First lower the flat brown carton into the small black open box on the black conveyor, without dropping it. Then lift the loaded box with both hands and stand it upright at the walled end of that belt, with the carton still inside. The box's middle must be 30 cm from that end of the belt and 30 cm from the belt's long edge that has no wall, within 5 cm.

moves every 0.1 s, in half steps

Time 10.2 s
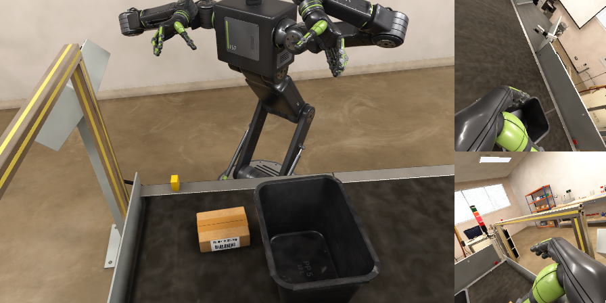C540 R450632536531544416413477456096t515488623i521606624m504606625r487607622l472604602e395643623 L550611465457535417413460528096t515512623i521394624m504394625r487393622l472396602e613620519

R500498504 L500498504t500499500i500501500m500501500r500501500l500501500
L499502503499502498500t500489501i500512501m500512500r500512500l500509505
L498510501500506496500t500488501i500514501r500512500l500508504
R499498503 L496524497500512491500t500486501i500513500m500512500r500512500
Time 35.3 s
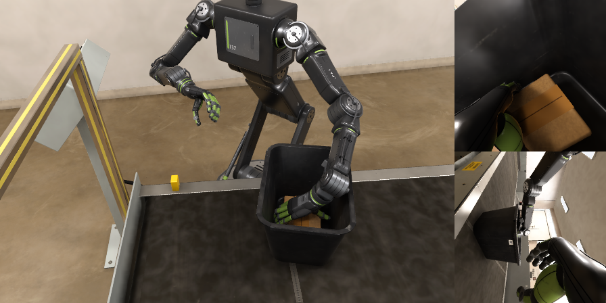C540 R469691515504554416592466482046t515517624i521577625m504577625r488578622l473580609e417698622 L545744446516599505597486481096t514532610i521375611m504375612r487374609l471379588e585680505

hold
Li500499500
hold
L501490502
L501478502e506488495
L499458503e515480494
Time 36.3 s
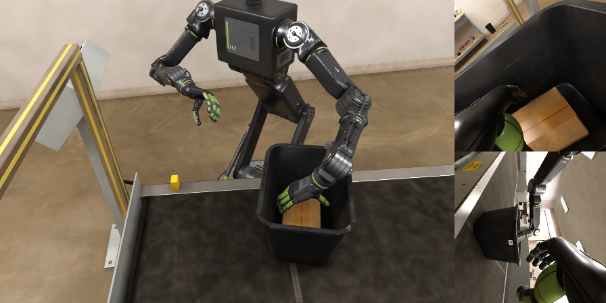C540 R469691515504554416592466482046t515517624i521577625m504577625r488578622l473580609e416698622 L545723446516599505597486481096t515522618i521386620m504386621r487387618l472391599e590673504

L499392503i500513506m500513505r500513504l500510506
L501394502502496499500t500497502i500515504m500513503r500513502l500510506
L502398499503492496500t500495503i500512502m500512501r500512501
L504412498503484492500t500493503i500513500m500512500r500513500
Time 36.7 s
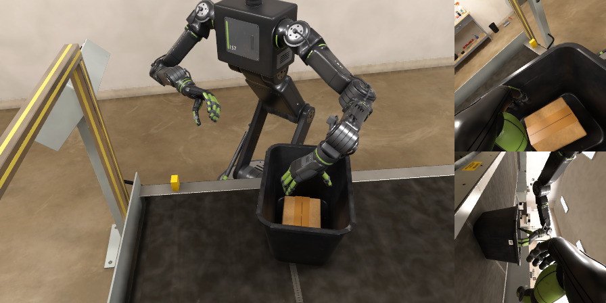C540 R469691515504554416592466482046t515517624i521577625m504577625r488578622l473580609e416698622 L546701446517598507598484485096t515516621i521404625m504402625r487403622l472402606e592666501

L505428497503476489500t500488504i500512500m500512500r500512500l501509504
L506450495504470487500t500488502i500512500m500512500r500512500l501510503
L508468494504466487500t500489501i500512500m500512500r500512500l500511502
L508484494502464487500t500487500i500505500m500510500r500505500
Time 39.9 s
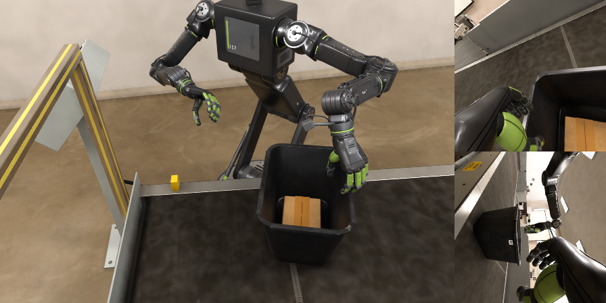C540 R469691515504554416592466482046t515517624i521577625m504577625r488578622l473580609e417698622 L565689433487599507454488588046t515484624i521423625m504422625r487422622l473420609e608652510

R503498501 L512500501483466507500
R513496491 L512500501481468508500
R527496479 L512498501481468508500
R548498462e528506445 L512500501481468508500
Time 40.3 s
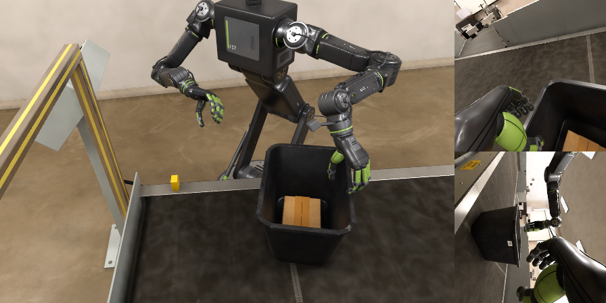C540 R474691511504554416592466482046t515517624i521577625m504577625r488578622l473580609e419698619 L567690432482598490433496575046t515484624i521423625m504422625r487422622l473420609e611648512

R565498448e542508429 L511500499481470508500
R576496438e557508418 L511500499480470508500
R580496433e566504418 L511500499478470509500
R583496434e569498421 L510500502478470509500
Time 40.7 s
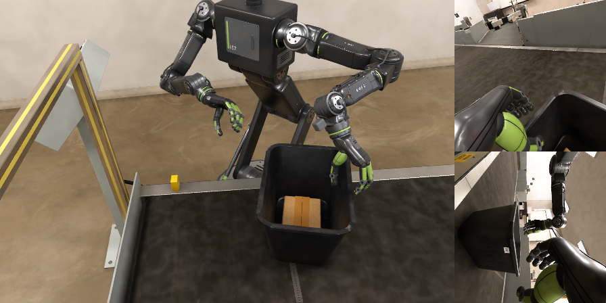C540 R491691497504554416592466482046t515517624i521577625m504577625r488578622l473580609e430700602 L569690431481593470418502558046t515484624i521423625m504422625r487422622l473420609e613646514

R583496434e568490424 L510500502478472509500
R585496433e554470422 L512500501476472510500
R583496434e539448423 L509500500477472512500
R578496439e532436427 L509500500477474512500
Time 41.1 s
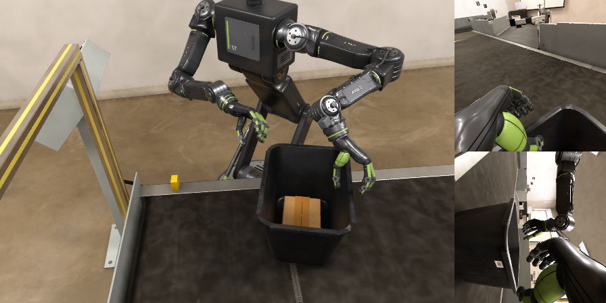C540 R509691482504554416592466482046t515517624i521577625m504577625r488578622l473580609e442693586 L572691429482585450408503539046t515484624i521423625m504422625r487422622l473420609e613645514

R569496446e532436436 L509502500476476510500
R549496461e527446452 L510502502474476511500
R531496477e517460468 L507502501477478512500
R511498492 L504500503484486508500
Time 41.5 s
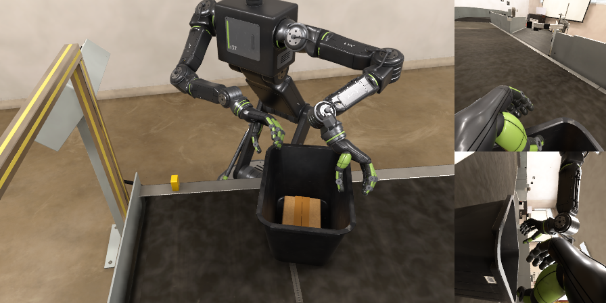C540 R519690473504554416592466482046t515517624i521577625m504577625r488578622l473580609e447682575 L574692428485573434403500522046t515484624i521423625m504422625r487422622l473420609e613646514

L502498504491492505500
L502496504495494503500
hold
hold
hold
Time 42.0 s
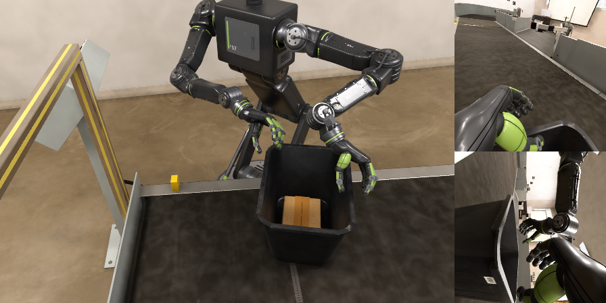C540 R519691473504554416592466482046t515517624i521577625m504577625r488578622l473580609e447681575 L574691428486571431402499519046t515484624i521423625m504422625r487422622l473420609e613647514

R501506502 L501504502
R501514502e500492496 L498512501499500498500
R501528502e497490495 L498526501
R497540499t500506500i500494500m500495500r500494500l500494500 L499538503t500494500i500506500m500506500r500506500l500507500
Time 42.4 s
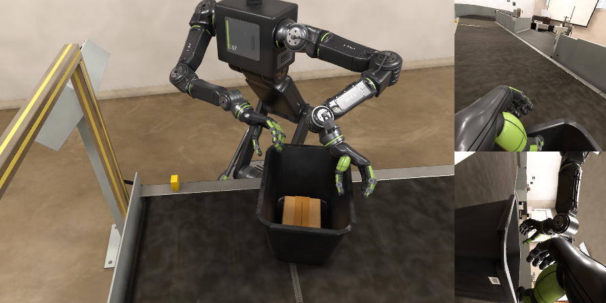C540 R519694473504554416592466482046t515517624i521577625m504577625r488578622l473580609e446681575 L574695428487571431402500519046t515484624i521423625m504422625r487422622l473420609e612649513

R500550500t500512500i500488500m500488500r500488500l500488500 L497546504t500488500i500512500m500512500r500512500l500513500
R504550503t500512500i500488500m500489500r500488500l500488500 L496544505t500489500i500512500m500512500r500512500l500512500
R505542502t500503500i500498500m500499500r500495500l500495500 L494534505t500491500i500505500m500505500r500505500l500505500
R507534501t502515496i500494498m500499499r500498500l500498500 L493522504t500497500i500503500m500504500r500504500l500502500
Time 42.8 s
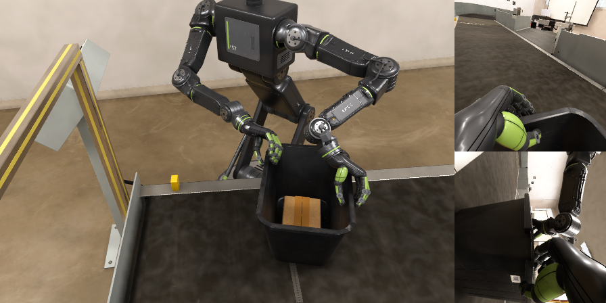C540 R519705472504554416592466482025t515527625i521566625m504567625r488566622l472568609e449685576 L573705428487571431402500519022t515472624i521435625m504434625r487434622l473433609e611654512

R505522502t504531488i499484495m500492497r500498500l500498500 L495512503t500501500i500501500m500501500
R504512503t505538481i499478492m500487496 L496508505t501494498i500505499m501503499l500501500
Rt504527486i499485494r500496500l500496500 Lt500499500i501500500m500501500
Rt504519491i500490496m500495499r500495500l500495500 Lt500492498i500503499m500502499
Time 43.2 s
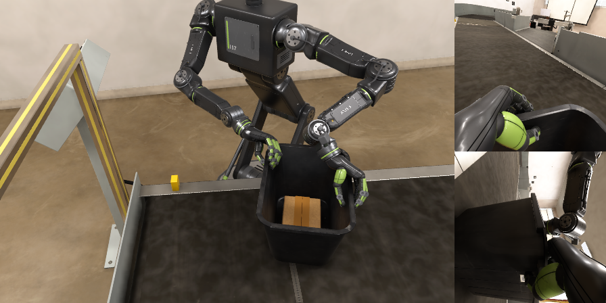C540 R519709472503554416592466482000t515544619i520555622m504559622r488563622l472565609e450686576 L573706428487572432402501520016t516468623i521438625m504437625r487436622l472434609e611655512

Ri500489496r500495500 Lt501485495i500508497m500504498r500505500l500505500
Rt505524487i500487495m501495498r501494498 Lt503471488i499516495m501509497r500506500l500506500
Rt506525486r501493497 Lt505466482i499520492m501510496
Rt506528485i500485494m500492498l500497500
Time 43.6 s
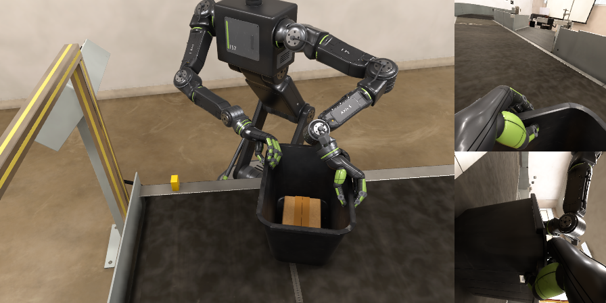C540 R519709472503554416592466482000t515543620i520554623m505558623r488561622l472561609e450686576 L572706428486572433402500521005t516462622i521440624m505445622r487442622l472440609e611654512

Rt506528484r500494498 Lt504467482i499521491m500505498r500502500l500502500
Ri498485493r500495498 Li499522491m500502500r500502500l501502500
Rt506529484 L501504502m500502500
hold
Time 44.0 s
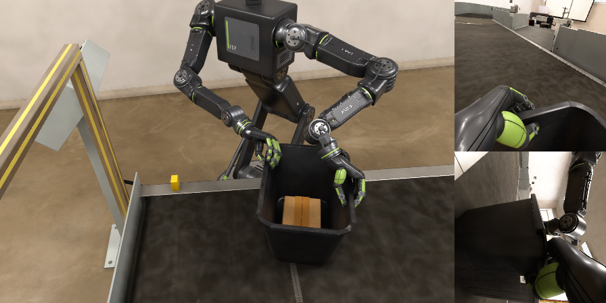C540 R520709472503554416592466482000t513543620i518554623m503557624r487560622l472558609e450685576 L572706428485573434402500521002t518462622i524440625m505449621r487444622l473442609e611654512

hold
R505492502t509529483 L498498501
R505484502 L498492501
R504466500e498486492 L497474499
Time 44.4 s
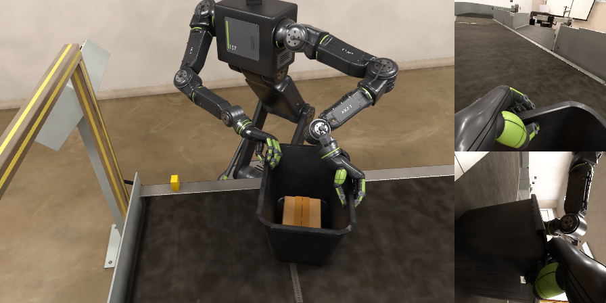C540 R520709472503554416592466482000t513543620i517554623m503557624r487560622l472558609e450686576 L572706428485574434402499521002t518462622i525440625m505449621r487444622l473442609e611654512

R501446502e494480489 L492452497
R489430501499504498500e488476490 L478434493492500497500t500469483i495524489m500502499
R475422500499506498500e482466487 L462428488493504499500l500502499e484512486
R461428494497508499500e478464489 L445434477493506499500t501467482i496526488m500505498r500501500l501502499
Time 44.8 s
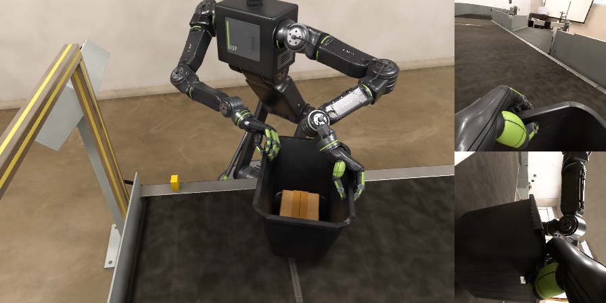C540 R517697471502555416592467480000t513543621i517554623m503557624r487560622l472558609e446680574 L569695426484572433403499522002t516460622i520439625m505448621r487444622l473443609e610654511

R452440487499512498500e479464491 L430444466495508498500t503468483i500527489m500506498r500503500
R445458481499514498500e480468492 L421460460496510497500
R442470481499514498500e483478498 L416472460496512500500i498527488m500506497l501499501
R441482481499514498500e489490501 L413484460496512500500
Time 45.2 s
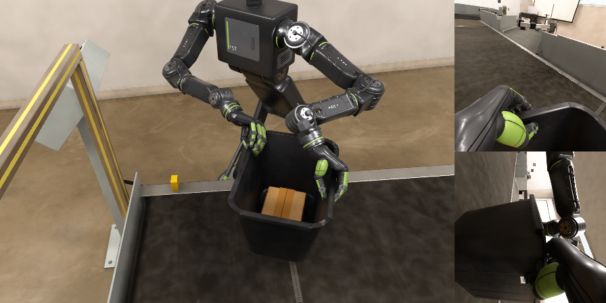C540 R505689467494555417590466471000t513543621i517554623m503557624r487561622l472558609e440674574 L552687417478572435405499531001t516461622i520439626m504449622r487447622l473443609e597664504

R441488481497514499500t510530483i503484493m501493496r500496499e495498503 L412492461495512498500
R441492481497514499500e496500502 L410494461493512499500
R441494481498514501500e497498499 L410496461494512501500t502467482l500501499
R441496479500516500500t506530482i495487493e499494498 L410498461496512500500
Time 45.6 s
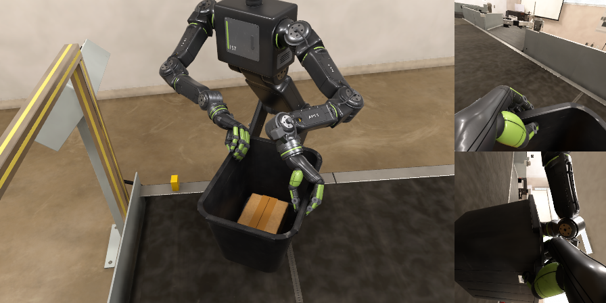C540 R491689462485554417586467463000t518543621i526553623m504557624r487561622l472558609e438674575 L533687407471572437409499541002t516461622i522439626m504449622r487447622l474443609e579669497

R442500481499514498500 L412502461495512498500
R444508480497514499500 L413512464494512501500m501506496l499499500
R446520479499514498500i498484492m500492496r501495498 L415522468494510501500
R454526481499512498500 L423528470495510498500
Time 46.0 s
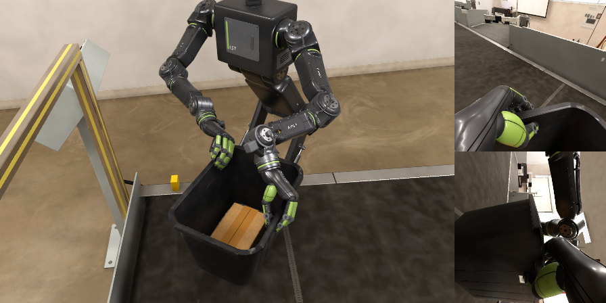C540 R478693456477554419582466454000t516543621i521554623m504558624r487561622l472558609e438674575 L514690398465572440413499550002t516461622i522439626m505449622r487447622l473442608e561670494

R460528485498510501500 L433530476496508500500
R473520492498508501500 L453524484494504501500
R485508497499506498500 L471512492494502501500t502468483l502500500
R496500502 L487502500
